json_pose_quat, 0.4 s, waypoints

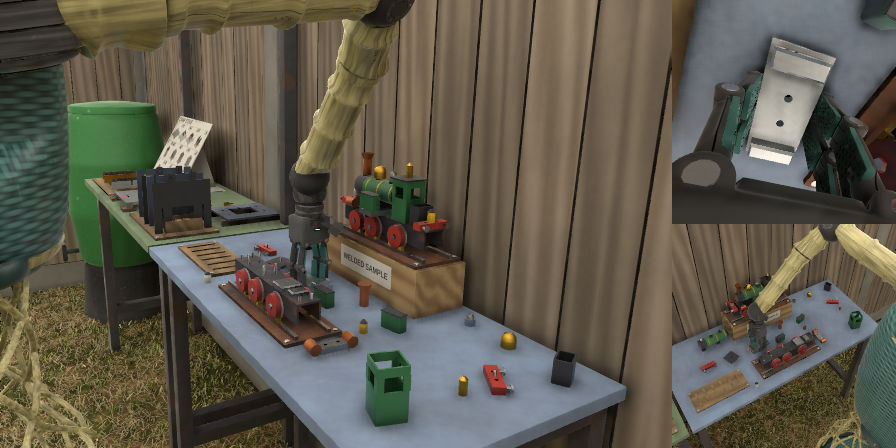R 727 0 21, 0 0 -100, -99 11 0, 50. Base. Camera -166 -903 484, 71 65 -26, 68 -73 2
{"arm": {"position": [0.727, 0.000, 0.021], "rotation": [0.000, -0.668, 0.745, 0.000], "gripper": 0.050}, "base": [0.000, 0.000, 0.000]}

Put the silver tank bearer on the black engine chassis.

{"arm": {"position": [0.726, -0.001, 0.039], "rotation": [-0.002, -0.665, 0.746, -0.001], "gripper": 0.039}, "base": [0.000, 0.000, -0.001]}
